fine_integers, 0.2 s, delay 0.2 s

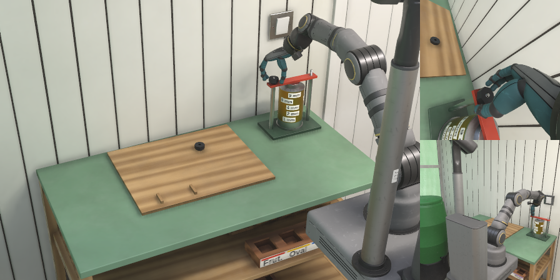R 636 28 194, 0 0 -100, 81 59 0, 41, tips 13 12 105, 18 67 106, 3 66 105. Base. Camera -918 964 1096, 77 -36 -53, -42 -91 -1
63630,2836,19359,14222,27970,16,4129,1274,1239,10460,1818,6672,10576,350,6585,10538,0,0,0

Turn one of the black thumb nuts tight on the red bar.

63585,2739,19408,14587,27821,49,2744,1274,2089,10460,1818,5772,10576,350,5735,10538,1,-8,-1
